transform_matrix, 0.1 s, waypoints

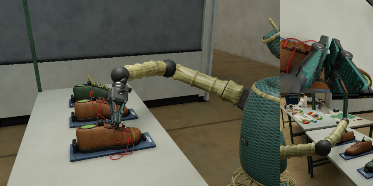R 815 50 963, 9 74 -66, 92 20 35, 6. Camera 767 969 1426, -6 -94 -35, -100 7 -1
matrix: -0.392 0.916 0.089 0.815 0.640 0.202 0.742 0.050 0.661 0.348 -0.665 0.963; gripper: 0.006

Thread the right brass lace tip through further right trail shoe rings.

matrix: -0.389 0.913 0.123 0.817 0.690 0.200 0.696 0.045 0.611 0.356 -0.707 0.960; gripper: 0.000
